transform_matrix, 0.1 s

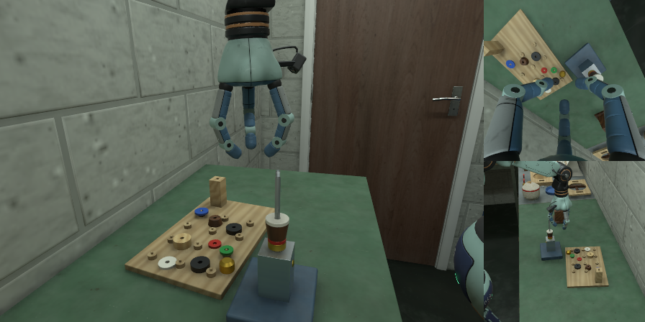R 369 279 1079, -2 -2 -100, -60 80 -1, 40, tips 0 -29 147, 25 14 147, -24 14 147. Base. Camera 133 633 1190, 56 -77 -30, -82 -58 -2
matrix: -0.799 -0.601 -0.016 0.369 -0.601 0.799 -0.022 0.279 0.026 -0.008 -1.000 1.079; gripper: 0.040; thumb: 0.000 -0.029 0.147; index: 0.025 0.014 0.147; middle: -0.024 0.014 0.147
base: 0.000 0.000 0.000

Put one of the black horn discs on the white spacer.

matrix: -0.794 -0.608 -0.010 0.399 -0.608 0.794 -0.016 0.259 0.018 -0.006 -1.000 1.042; gripper: 0.041
